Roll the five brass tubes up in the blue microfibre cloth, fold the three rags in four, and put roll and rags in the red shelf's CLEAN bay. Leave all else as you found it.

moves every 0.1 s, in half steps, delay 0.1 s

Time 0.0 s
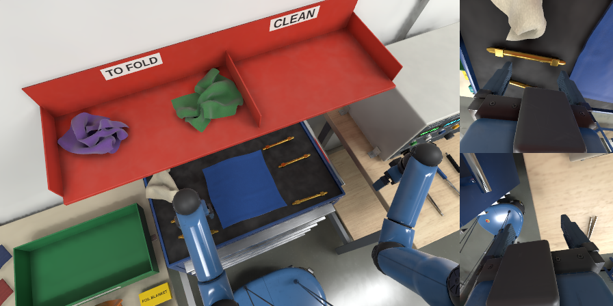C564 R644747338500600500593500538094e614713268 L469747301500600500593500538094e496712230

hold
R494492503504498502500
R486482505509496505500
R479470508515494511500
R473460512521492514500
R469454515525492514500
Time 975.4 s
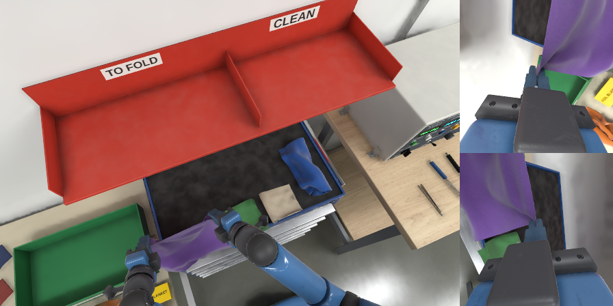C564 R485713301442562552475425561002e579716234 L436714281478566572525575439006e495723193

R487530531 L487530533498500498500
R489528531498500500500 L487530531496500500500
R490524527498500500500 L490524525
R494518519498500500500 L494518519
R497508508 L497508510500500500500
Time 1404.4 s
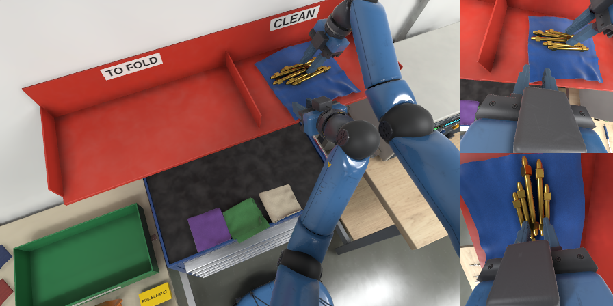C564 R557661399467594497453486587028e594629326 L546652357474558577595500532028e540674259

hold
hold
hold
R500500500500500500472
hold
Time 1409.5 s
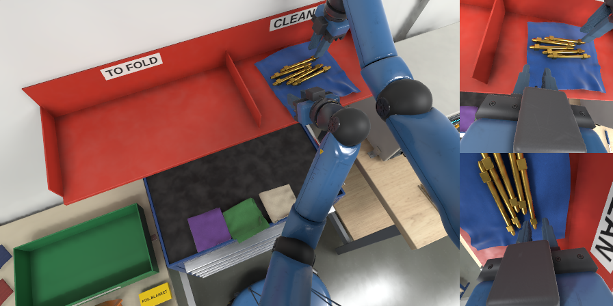C564 R564658412487599503455491589024e590619334 L544652364474559577595500532028e538674266

R501498494
R502506498
R502512502
R502514502
R502512500
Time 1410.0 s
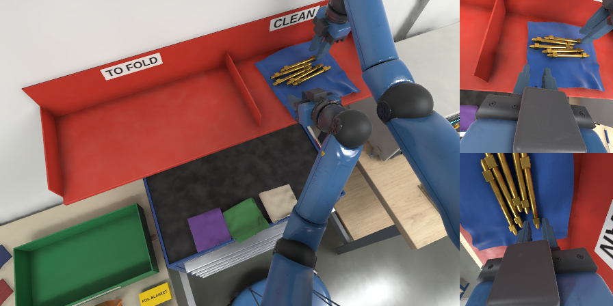C564 R565659411487599503455491589024e590621333 L544652363474558577595500532028e538673265

R502510498
R502508496
R502510496
R500510498
R500508500
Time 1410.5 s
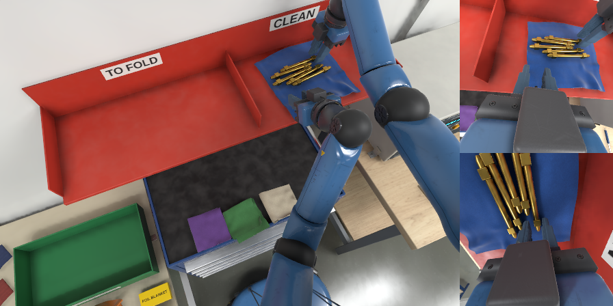C564 R565663410487599503455491589024e591624333 L544652363474558577595500532028e538673265

R500506500
hold
hold
hold
R500498498500500500522
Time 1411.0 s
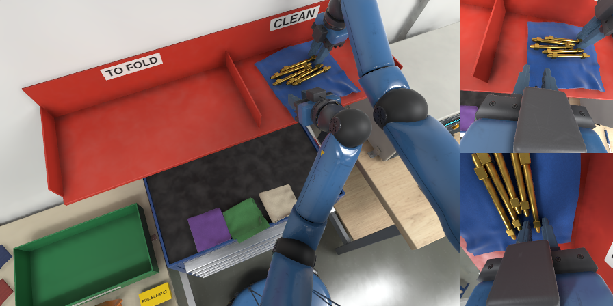C564 R565664411487599503455491589024e591625333 L544652364474558577595500532028e538673265

hold
hold
hold
hold
hold
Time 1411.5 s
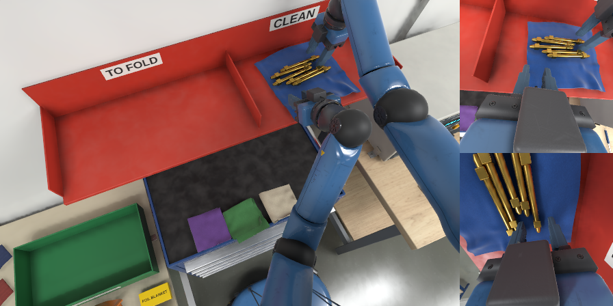C564 R565664410487599503455491589046e591625333 L544652363474558577595500532028e538673265

hold
hold
hold
hold
hold
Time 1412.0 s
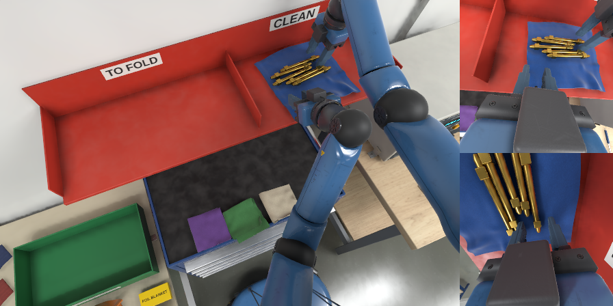C564 R565664410487599503455491589046e591625333 L544652363474558577595500532028e538673265

hold
R500500500
R498500500
hold
R500498500
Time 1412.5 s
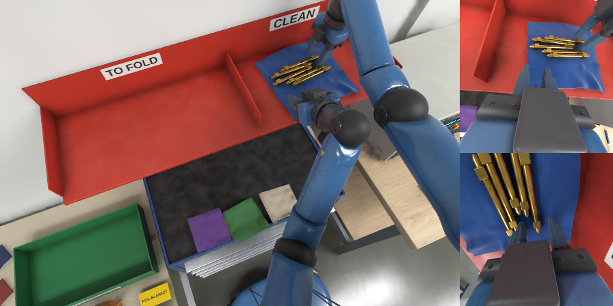C564 R565664411487599503455491589046e591624333 L544652363474558577595500532028e538673265

hold
R500498500500500500517
hold
hold
R500500498
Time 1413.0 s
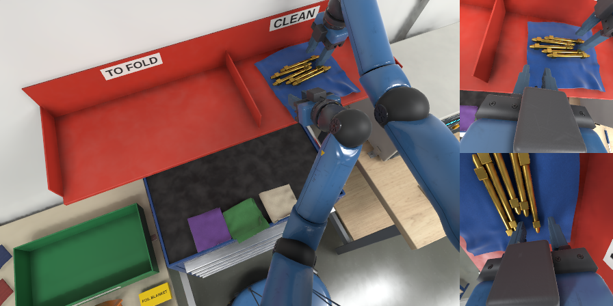C564 R565664411487599503455491589050e590624333 L544652363474558577595500532028e538673265

hold
hold
hold
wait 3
R500498500500500500461
hold
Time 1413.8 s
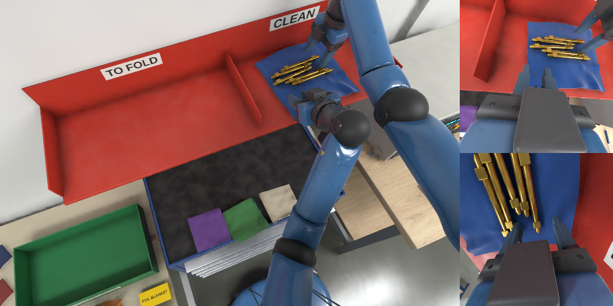C564 R565664411487599503455491589063e590624333 L544652363474558577595500532028e538673265

hold
hold
hold
R500500498
hold
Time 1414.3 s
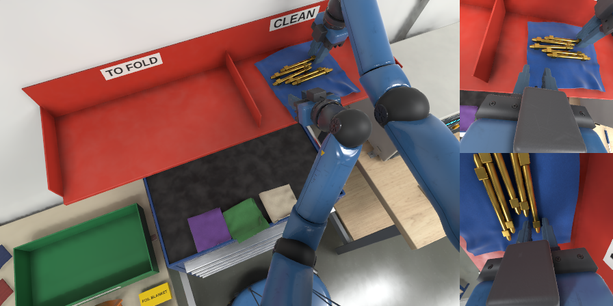C564 R565664411487599503455491589024e590624333 L544652363474558577595500532028e538673265

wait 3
R500500500
R500502502
R500504502
R500504502
R500504502
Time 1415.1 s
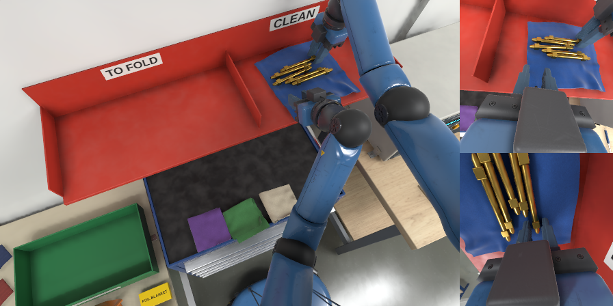C564 R565664411487599503455491589024e590623333 L544652363474558577595500532028e538673265

hold
R500500500
hold
hold
R500500500500500500476
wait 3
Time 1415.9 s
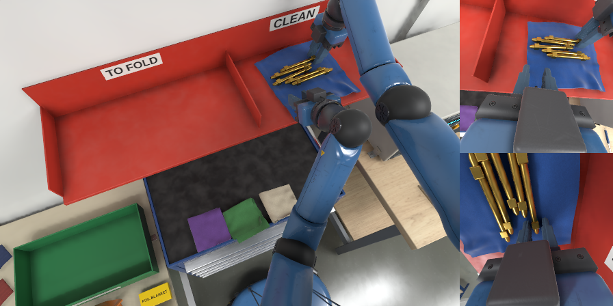C564 R565665411487599503455491589024e590622333 L544652363474558577595500532028e538673265

hold
hold
hold
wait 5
R500498500
R500494500
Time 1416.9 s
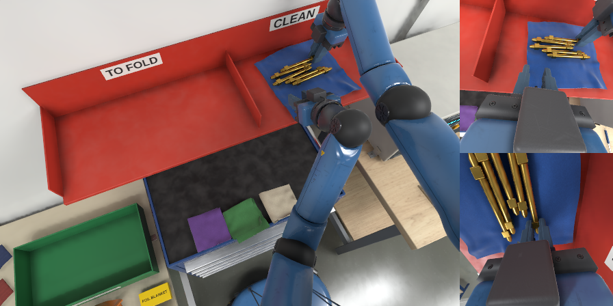C564 R565665411487599503455491589013e591622333 L544652363474558577595500532028e538673265

R500490498
R500486498
R498486498
R500484498
R500486498
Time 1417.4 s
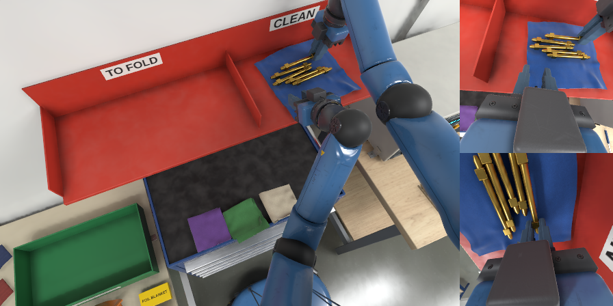C564 R565662411487599503455491589013e590621333 L544652364474558577595500532028e538673265

R500486498500502500500
R500490498
R500492500
hold
hold
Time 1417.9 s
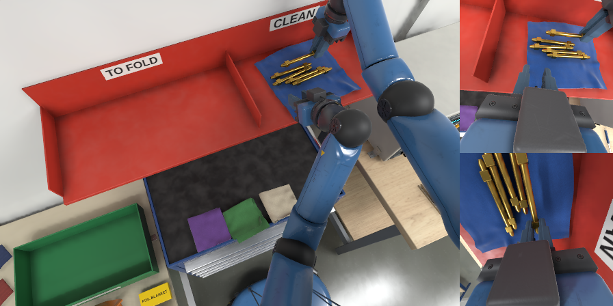C564 R565659411487599503456491589013e590619334 L544652363474558577595500532028e538673265

hold
R500498498 B496500500
B485500500
B474500500
B472500500
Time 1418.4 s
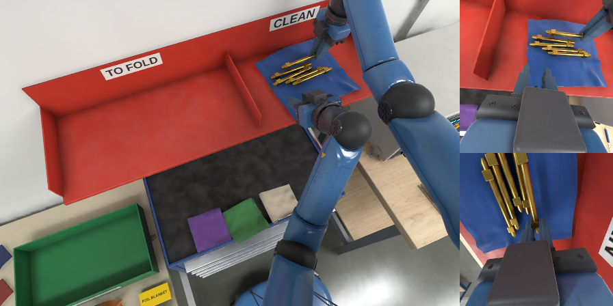C564 R565661409487599502456492590013e591619331 L545653361474559577595500532028e539673263

B480500500
hold
hold
hold
hold
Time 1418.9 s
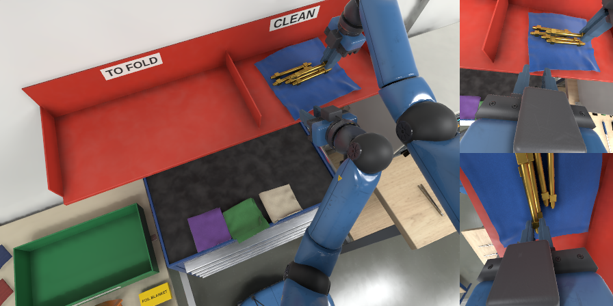C564 R570658399487599504456490589013e595620323 L549651351474558577595500532028e542673255

hold
hold
hold
hold
hold
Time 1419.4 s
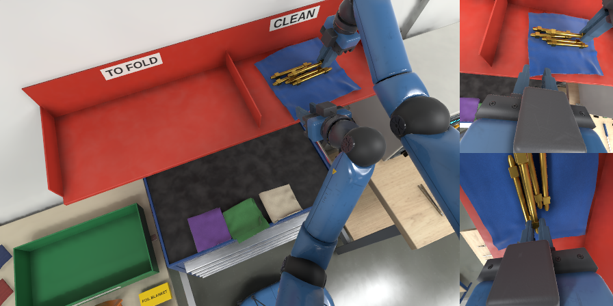C564 R569659400487599503456491589013e594619323 L549651353474558577595500532028e542673255

hold
hold
R498506502500498500500
R503502492500496500500
R505500488
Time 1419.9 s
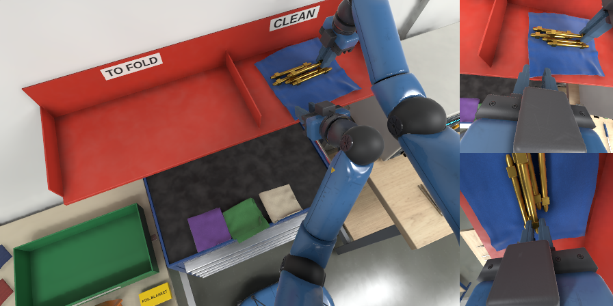C564 R568660402487599503455491589013e595620323 L548652354474559577595500532028e542674255

R505500490
R501504494
R500508500
R498508504498498500500
hold
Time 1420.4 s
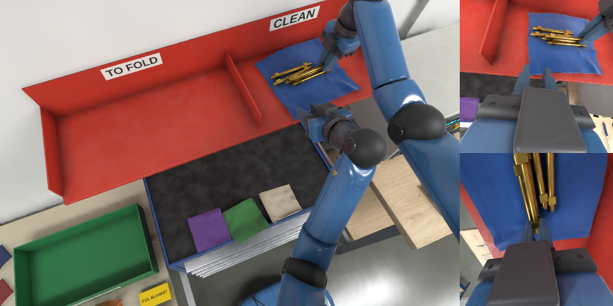C564 R569661400487599503454492589013e595624323 L548652353474558577595500532028e542673255

hold
hold
hold
hold
hold
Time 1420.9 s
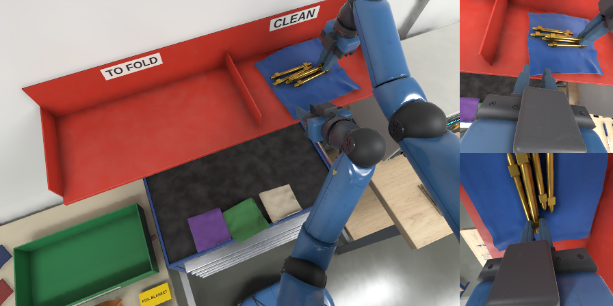C564 R569661400487599502454492588013e595622323 L548652353474558577595500532028e542674255

R500502500
R502500496502500500500
R503500492
R503500490
R503500492
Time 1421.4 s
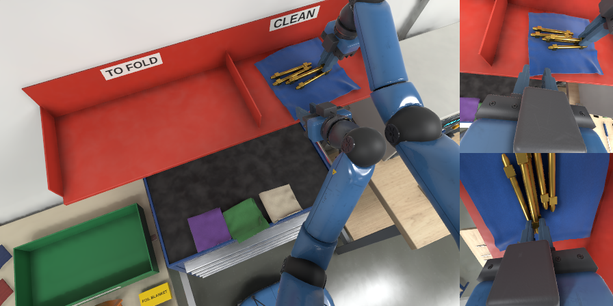C564 R570661399487599503454491588013e595626323 L548652353474558577595500532028e542674255

hold
R500500500500502500500
hold
hold
hold
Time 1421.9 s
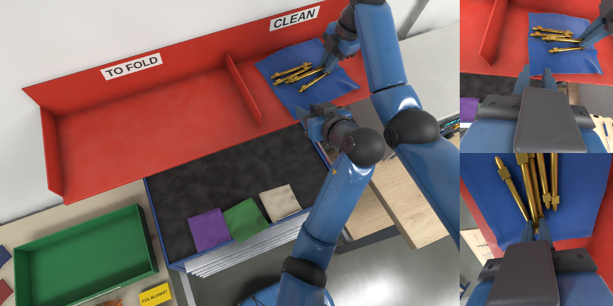C564 R570661398487599503455491589013e595628322 L548652353474558577595500532028e542673255

hold
hold
hold
hold
hold
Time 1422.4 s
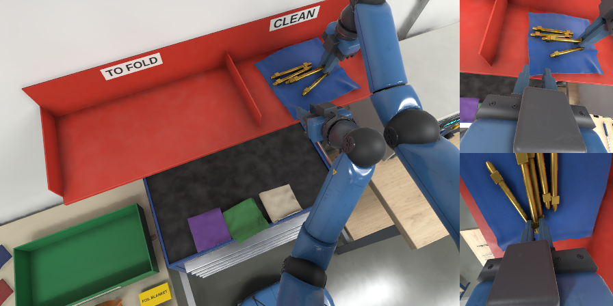C564 R570661398487599503455491589013e595628322 L548652353474558577595500532028e542673255

hold
hold
hold
hold
hold
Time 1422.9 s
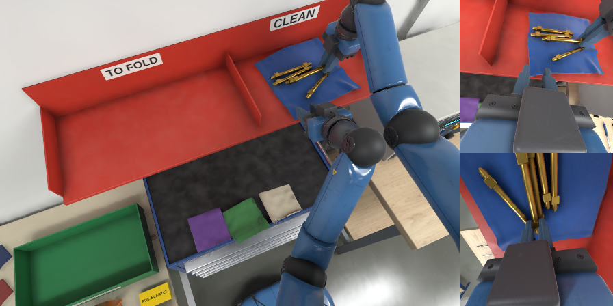C564 R570661398487599503455491589013e595628322 L548652353474558577595500532028e542673255

hold
hold
hold
hold
hold
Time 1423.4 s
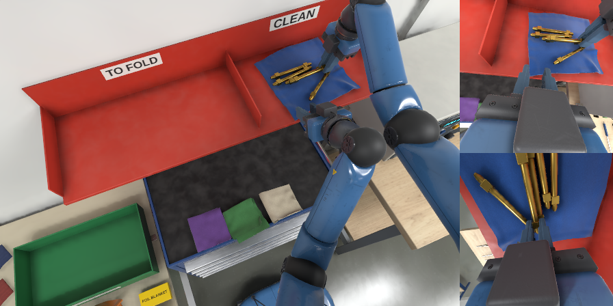C564 R570661398487599503455491589013e595628322 L548652353474558577595500532028e542673255

hold
hold
hold
hold
hold
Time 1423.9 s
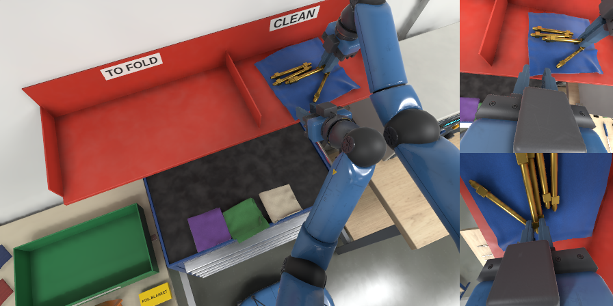C564 R570661398487599503455491589013e595628322 L548652353474558577595500532028e542673255

hold
hold
hold
hold
hold
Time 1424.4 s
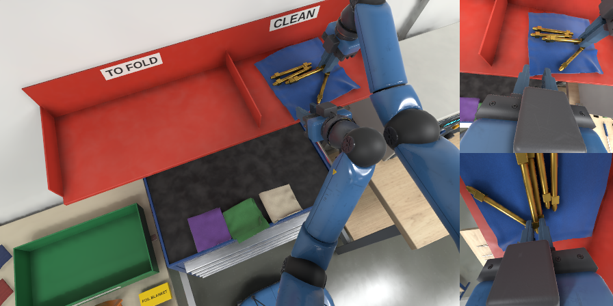C564 R570661398487599503455491589013e595628322 L548652353474558577595500532028e542673255

hold
hold
hold
hold
hold
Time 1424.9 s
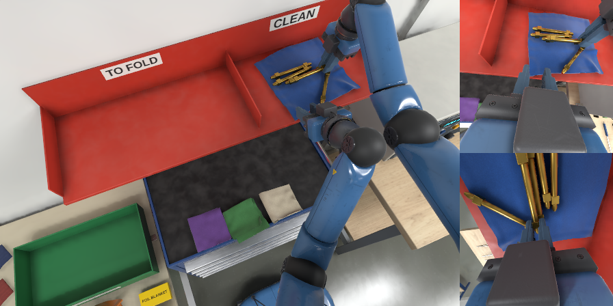C564 R570661398487599503455491589013e595628322 L548652353474558577595500532028e542673255

hold
hold
R500498498
R500496500
R498494500
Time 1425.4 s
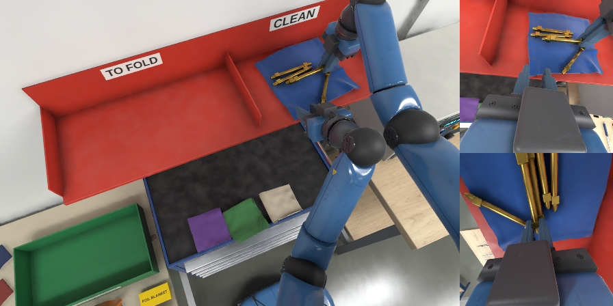C564 R570661398487599503455491589013e595628322 L548652353474558577595500532028e542673255

R498492500
R500492500
R500492500
R500492500
R500490502
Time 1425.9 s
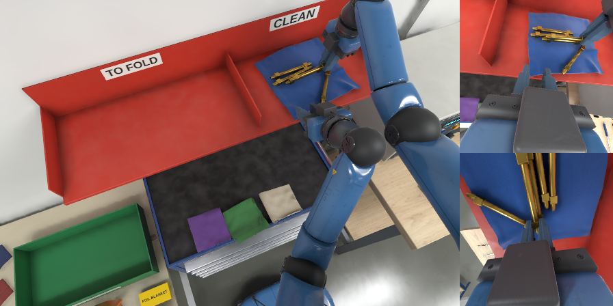C564 R570660398487599503455491589013e595627323 L548652353474558577595500532028e542673255

R498490502
R498492500
hold
hold
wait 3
R502498498
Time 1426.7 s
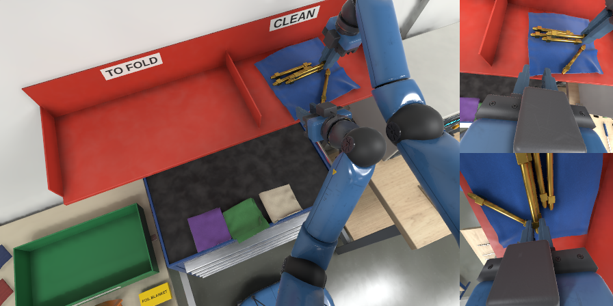C564 R570658399487599503455491589013e595624323 L548652353474558577595500532028e542673255

hold
hold
hold
L491498513498500500495
L482496528496500498500
L472496543492500497495
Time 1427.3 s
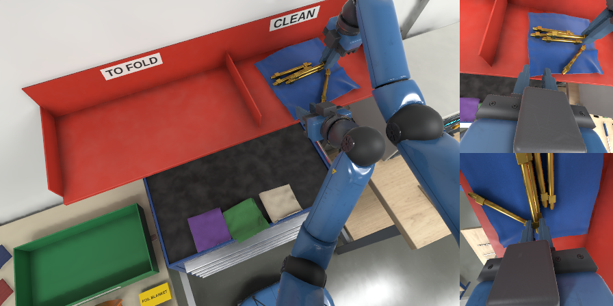C564 R570658399487599503455491589013e595625323 L548652354474559577595500532028e541673256

L464496551490500497500
L463496556492500497500
L463496556492500497495
L465496553490500497500
L466496551490502497495
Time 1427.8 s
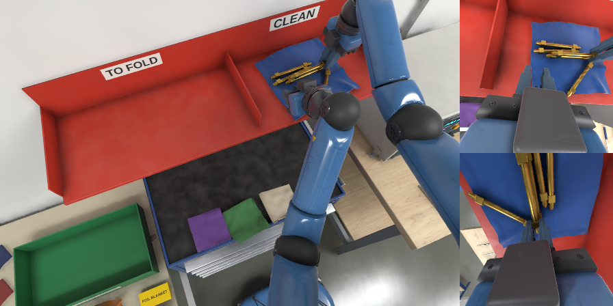C564 R570658399487599503455491589013e595625323 L538651369476566571595500532023e536662266

L468504549490500495500
L468512549488498495495
L470516547486500495500
L472516547486500495496
L474518543488498495500
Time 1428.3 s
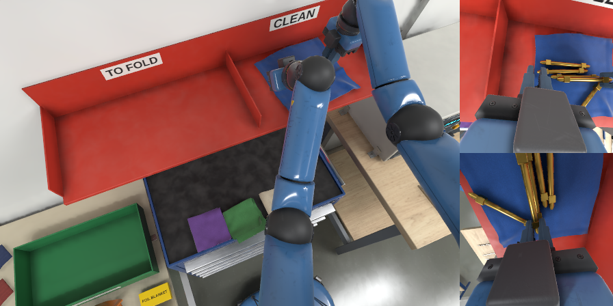C564 R570658399487599503455491589013e595625323 L529653383478575562595500533013e530646276

L481518534488498495497
L486520521
L495520510
L500520502
L500512500
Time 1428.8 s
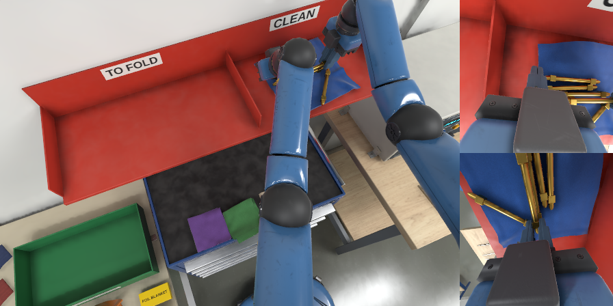C564 R570658399487599503455491589013e595625323 L524659391480581555594501534000e527631282

L500506500
L500502500500500498500
hold
hold
hold
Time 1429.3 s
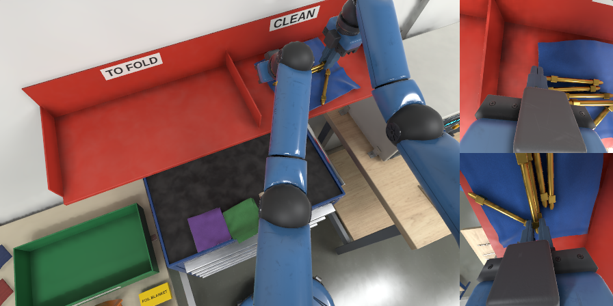C564 R570658399487599503455491589013e595625323 L524661391480581555594500534000e527631281

L502500500500502500500
L504502502
L506506501500502502500
L508506501
L510506503500502500500
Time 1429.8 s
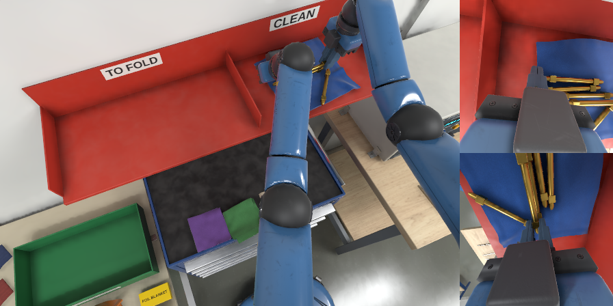C564 R570658399487599503455491589013e595625323 L525662392481581555595501532000e527631281

L512502503502504500500
L512500501
L510500501500502500500
L510500503500502500500
L512498503502502500500
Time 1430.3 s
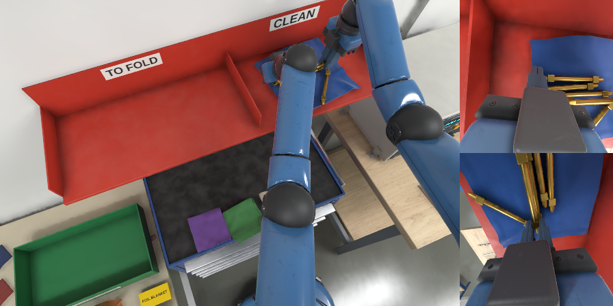C564 R570658399487599503455491589013e595625323 L528663393482581556595500530000e528630282

L512498503502502500500
L510498501502504500500
L510498501
L510500501500502502500
L512498503502504502500
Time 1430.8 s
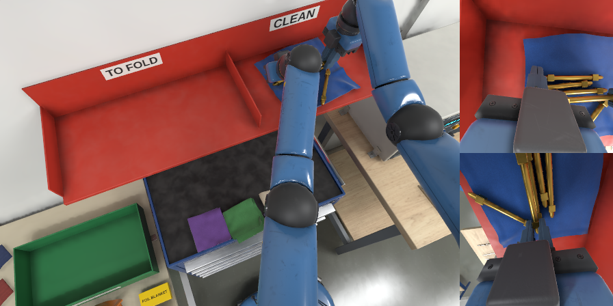C564 R570658399487599503455491589013e595625323 L531663394483580558596500528000e529629281

L512498503502504500500
L512500501500504500500
L512498501
L512500501502504500500
L510498501
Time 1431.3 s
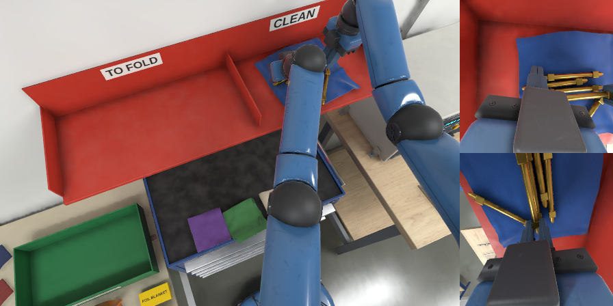C564 R570658399487599503455491589013e595625323 L534663394485579559597500525000e531628282

L508500499
L504498500
hold
L500498500
hold
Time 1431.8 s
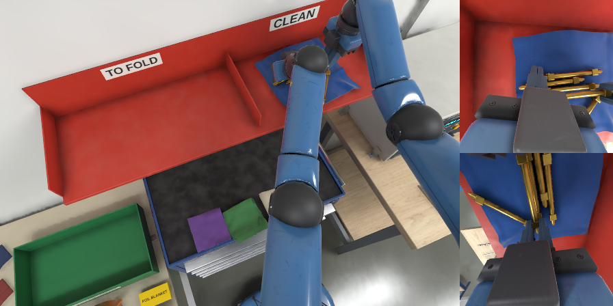C564 R570658399487599503455491589013e595625323 L536663395485579560597500523000e531628281

hold
L496498496500502500500
L489496493
L481496490
L479494488
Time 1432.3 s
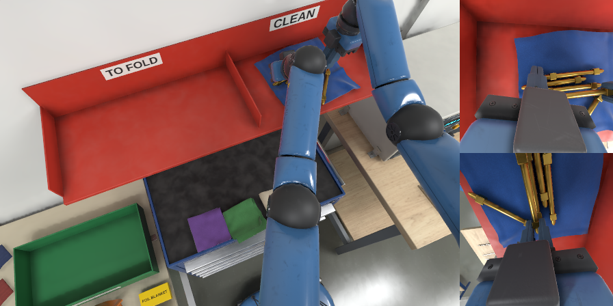C564 R570658399487599503455491589013e595625323 L534662394486579560597500523000e530630281

L479494486500496500500
L478494484498494500500
L478496482498494500500
L480496482498494500500
L486500479498492498500
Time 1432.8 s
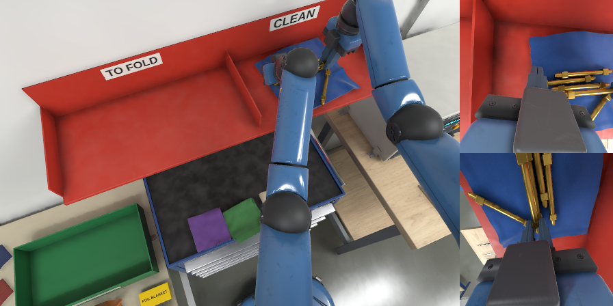C564 R570658399487599503455491589013e595625323 L528661390484579559596500526000e528638280

L492502479498490498500
L496508482496490500500
L501506486498492500500
hold
L502500496498498500500
